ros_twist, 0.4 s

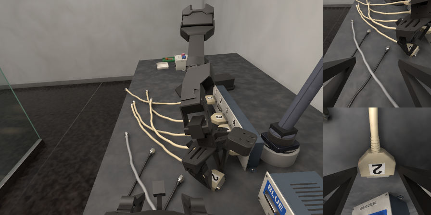R 208 42 22, -21 27 -94, -80 -61 0, 62. L 356 127 115, -15 -79 -59, -97 24 -6, 66. Camera 372 306 414, -13 -84 -52, -98 20 -8

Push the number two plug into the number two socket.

right_twist: {linear: {x: -0.002, y: 0.002, z: -0.006}, angular: {x: 0.00, y: 0.00, z: 0.00}}
right_gripper: {position: 0.056}
left_twist: {linear: {x: 0.000, y: 0.000, z: 0.000}, angular: {x: 0.00, y: 0.00, z: 0.00}}
left_gripper: {position: 0.066}
